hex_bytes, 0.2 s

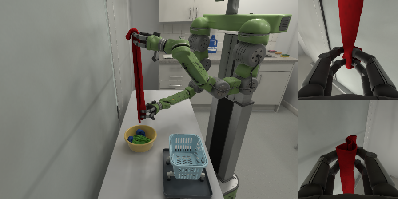R -62 570 931, -65 -14 -74, 75 0 -66, 0, tips 19 -6 147, 18 9 148, -18 8 148, -18 -8 148. L -67 120 928, -81 -14 57, -58 0 -82, 0, tips 18 5 148, 18 -10 147, -18 -9 146, -18 7 148. Base. Camera 821, -1 45 89, 100 2 0

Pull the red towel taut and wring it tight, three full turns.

7F87D98038087F77D8FF48008008008008008008008008008008008008048007F18108017FDFFF800800800800800800800800800800800800800800800
